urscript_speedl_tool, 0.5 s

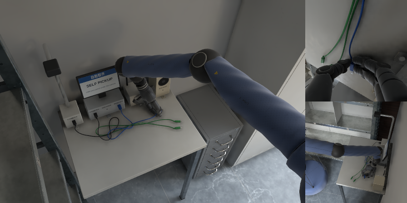R 43 1151 846, 39 90 -16, -51 36 78, 3, tips 0 -25 181, 15 -1 169, -15 3 171. Base. Camera 1166, 2 78 62, 100 -2 0

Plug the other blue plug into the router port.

speedl(in_tool([-0.005, -0.005, -0.016, 0.00, 0.00, 0.00]), a=5)
rq_move(255)
set_thumb([0.000, 0.000, 0.000])
set_index([0.000, -0.008, -0.005])
set_middle([0.000, -0.008, -0.004])
set_base([0.000, 0.000, 0.000])
